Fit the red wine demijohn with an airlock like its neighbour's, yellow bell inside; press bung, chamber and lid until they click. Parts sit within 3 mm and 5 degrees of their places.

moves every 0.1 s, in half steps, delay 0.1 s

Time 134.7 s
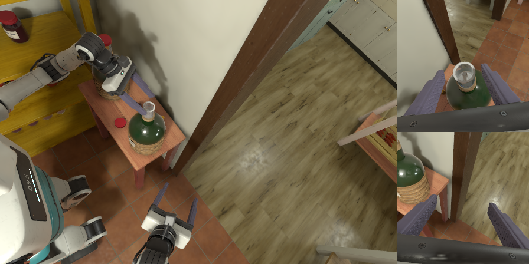C562 R530679275533564569590500457100e499687174 L495673355565574482473500404072e405680384

L480496566500506500500
L499520573500506500500
L515542574500508500475
L527560566500510500500
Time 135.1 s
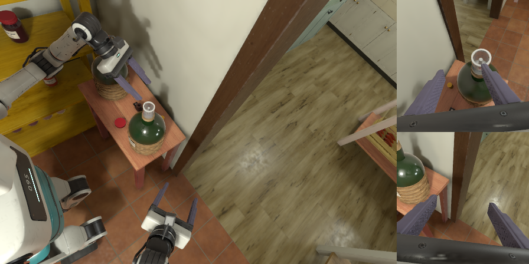C562 R530679275533564569590500457100e499687174 L491672369564574479469500405072e399679387

L533570557500510500500
L537578545502510500500
L536584535502510500500e515530484
L536586527500510500500
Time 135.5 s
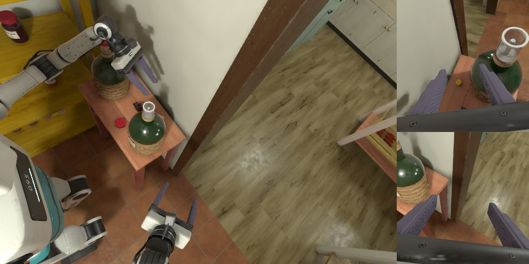C562 R530679275533564569590500457100e499687174 L496685381562574474462499408063e399683385

L535588520500510500500
L532592514502510500500
L529594509502510498500
L526594505502508498500
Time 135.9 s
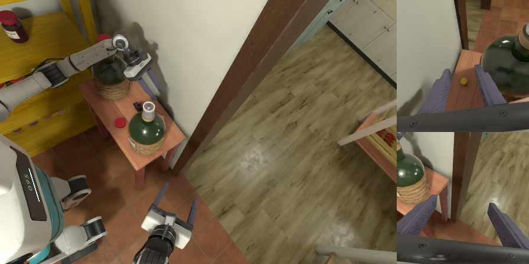C562 R530679275533564569590500457100e499687174 L504704386559574468454499411047e403689382

L522594502500508500500
L519594497500508500500
L513594494502508500500
L510586492502506500500
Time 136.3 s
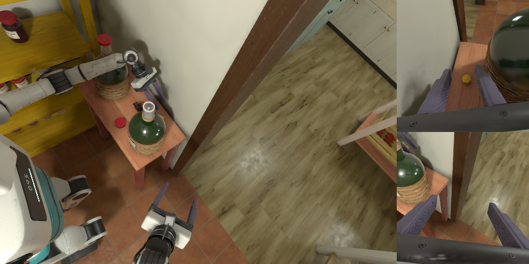C562 R530679275533564569590500457100e499687174 L510728387556574464446499416047e407694378

L508574491500504500500
L505556493
L505536495500502500500
L503518496
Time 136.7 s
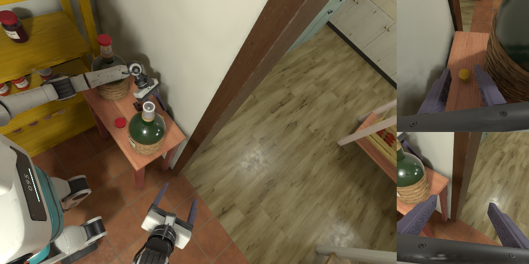C562 R530679275533564569590500457100e499687174 L512745385555574462443499418047e410698374

hold
hold
hold
L505510497
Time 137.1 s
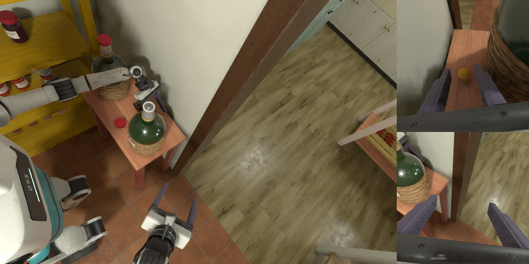C562 R530679275533564569590500457100e499687174 L512747385555574461442500418047e410698373

L510520492
L514520488
L512518492500500500475
L507512495
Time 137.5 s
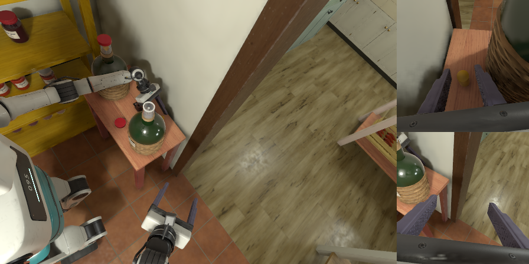C562 R530679275533564569590500457100e499687174 L514751383554574461442499418047e412699372

L502506498
hold
hold
hold
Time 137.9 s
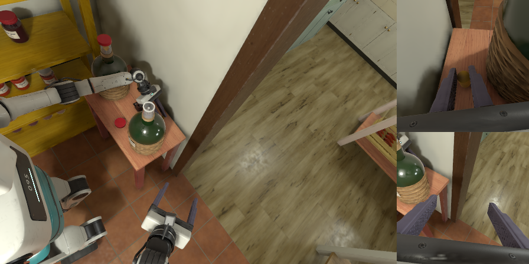C562 R530679275533564569590500457100e499687174 L515752382554574461442500418023e413699371

hold
L500500500500500500497
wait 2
L500484500
L500464500500498500500
L498442502e488494510
L495426503500496500500e485492514
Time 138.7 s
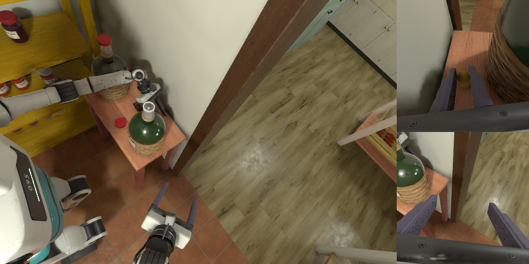C562 R530679275533564569590500457100e499687174 L515749383555574462443500418024e412698372

L495412505500494500500e485484518
L494404501500492500500
L494402499500492500500
L494404499500492500500
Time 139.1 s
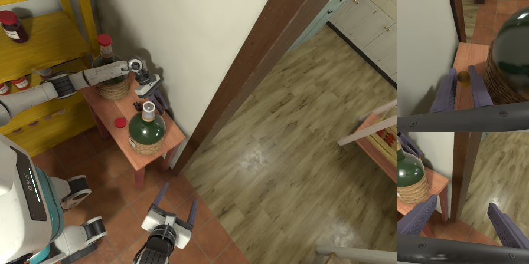C562 R530679275533564569590500457100e499687174 L514730383557574465447500415024e409695376

L492404497500490500500
L493402493500490500500
L494402491498490500500
L494404489498490500500e511468506
